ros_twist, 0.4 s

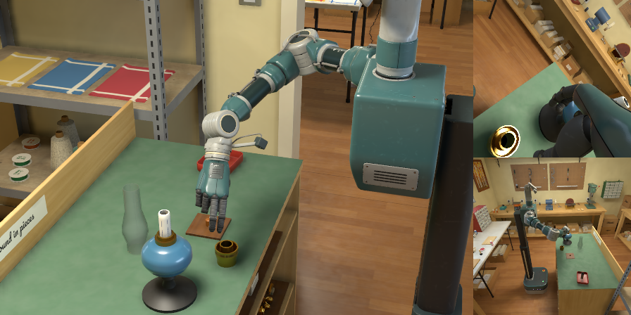R 433 -34 155, 11 3 -99, -26 97 0, 72, tips 14 3 125, 24 90 125, 6 90 125, -10 40 66, -21 39 59. Base. Camera -16 1262 1084, 26 -83 -49, -96 -29 -1

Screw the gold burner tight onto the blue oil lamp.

twist: {linear: {x: -0.024, y: -0.066, z: -0.082}, angular: {x: -0.07, y: 0.25, z: 0.04}}
gripper: {position: 0.072}
thumb: {thumb_x: 0.000, thumb_y: 0.000, thumb_z: 0.000}
index: {index_x: 0.000, index_y: 0.000, index_z: 0.000}
middle: {middle_x: 0.000, middle_y: 0.000, middle_z: 0.000}
ring: {ring_x: 0.000, ring_y: 0.000, ring_z: 0.000}
little: {little_x: 0.000, little_y: 0.000, little_z: 0.000}
cmd_vel: {linear: {x: 0.000, y: 0.000}, angular: {z: 0.000}}
